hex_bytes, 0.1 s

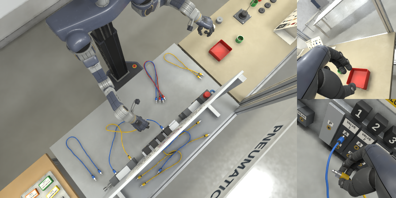R -27 1175 131, 10 99 13, 80 -1 -60, 9, tips 15 34 124, 24 58 125, 7 59 124, -10 43 56, -22 42 51. L 365 1021 684, 21 98 -4, -96 21 17, 27, tips 15 -26 124, 23 -68 125, 6 -68 125, -10 -40 66, -22 -39 60. Base. Camera 2173, 0 97 24, 100 0 0

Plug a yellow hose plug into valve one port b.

81D81E7FD7F080E8C0FFF800800800800800800800800800800800800800800800800800800800800800B86800800800800800800800800800800800800800800800800800800
